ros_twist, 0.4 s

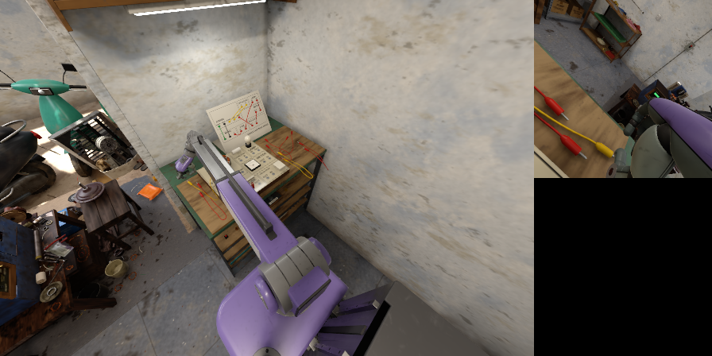R 785 10 924, 8 2 -100, -9 100 2, 7, tips 17 29 104, 18 66 105, 6 36 87, -9 32 79, -18 32 70. Base. Head -42 50. Camera 15 119 1673, 48 -43 -76, -67 -74 0

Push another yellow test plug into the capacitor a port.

twist: {linear: {x: 0.007, y: 0.011, z: -0.046}, angular: {x: -0.02, y: 0.00, z: 0.07}}
gripper: {position: 0.007}
thumb: {thumb_x: 0.000, thumb_y: 0.000, thumb_z: 0.000}
index: {index_x: 0.000, index_y: 0.000, index_z: 0.000}
middle: {middle_x: 0.000, middle_y: 0.000, middle_z: 0.000}
ring: {ring_x: 0.000, ring_y: 0.000, ring_z: 0.000}
little: {little_x: 0.000, little_y: 0.000, little_z: 0.000}
cmd_vel: {linear: {x: 0.000, y: 0.000}, angular: {z: 0.000}}
head: {pan: 0.00, tilt: 0.00}
